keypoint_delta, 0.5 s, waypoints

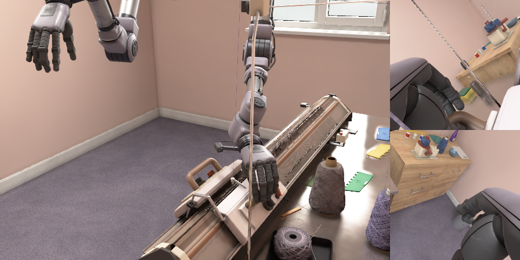R -336 190 935, 0 100 0, -14 0 -99, 96, tips 15 -12 123, 26 105 124, 5 106 125, -16 106 122, -40 102 103. L 133 513 793, 9 83 -56, -7 56 82, 15, tips 9 -26 124, 21 -57 125, 5 -55 125, -11 -52 122, -29 -53 110. Base. Camera 666, -1 38 92, 100 4 0

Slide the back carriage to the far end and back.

R500500500 L519433553499511516502488482t506506501i501486501m500484501r498481500l496480500 B500500500
